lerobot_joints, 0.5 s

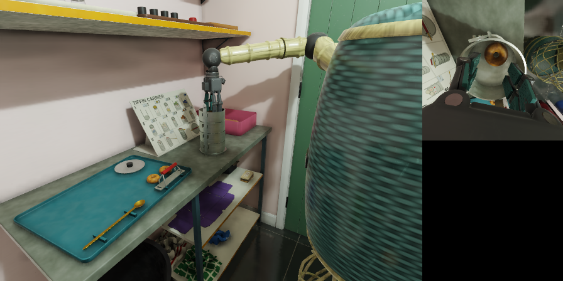R joints 133 68 48 110 -77 -84 -21, 655 -446 215, 0 0 -100, -83 55 0, 58. Torso joints 609. Base. Camera 192 504 471, 42 -83 -37, -90 -44 -3
{"j1.pos": 133.0, "j2.pos": 68.5, "j3.pos": 48.3, "j4.pos": 110.2, "j5.pos": -76.5, "j6.pos": -84.3, "j7.pos": -20.8, "grip.pos": 52, "t1.pos": 608.9, "forward.pos": 0.0, "left.pos": 0.0, "turn_left.pos": 0.0}

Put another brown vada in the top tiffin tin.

{"j1.pos": 136.5, "j2.pos": 69.4, "j3.pos": 49.9, "j4.pos": 117.1, "j5.pos": -75.0, "j6.pos": -86.4, "j7.pos": -8.0, "grip.pos": 52, "t1.pos": 609.6, "forward.pos": 0.0, "left.pos": 0.0, "turn_left.pos": 0.0}
